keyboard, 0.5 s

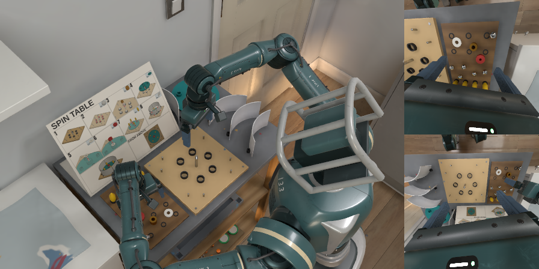R 8 972 758, 0 100 0, -54 0 -84, 110. L -157 1171 615, 12 99 8, -85 15 -50, 110. Base. Camera 1282, 2 80 60, 100 -2 0

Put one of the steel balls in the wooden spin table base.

L> a6 r11 w14 k4 e3 j7
